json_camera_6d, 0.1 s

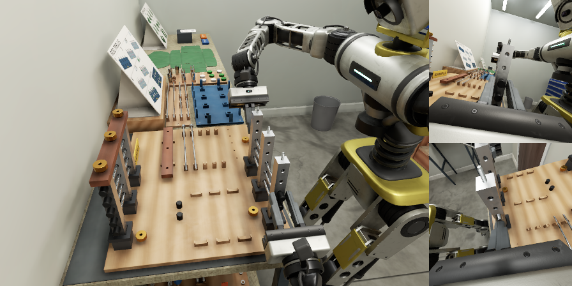R 107 -39 800, 9 98 -17, -99 8 -10, 0. L 140 117 584, -12 -76 64, 99 -8 10, 25. Base. Camera 1419, -1 -82 -57
{"right": {"position": [0.107, -0.039, 0.800], "rotation": [0.083, -0.181, -0.980, -0.992, 0.078, -0.099], "gripper": 0.000}, "left": {"position": [0.140, 0.117, 0.584], "rotation": [0.024, -0.646, -0.763, 0.992, -0.078, 0.097], "gripper": 0.025}, "base": [0.000, 0.000, 0.000]}

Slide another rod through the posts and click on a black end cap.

{"right": {"position": [0.107, -0.043, 0.800], "rotation": [0.083, -0.187, -0.979, -0.992, 0.079, -0.099], "gripper": 0.000}, "left": {"position": [0.140, 0.119, 0.580], "rotation": [0.024, -0.646, -0.763, 0.992, -0.078, 0.098], "gripper": 0.025}, "base": [0.000, 0.000, 0.000]}
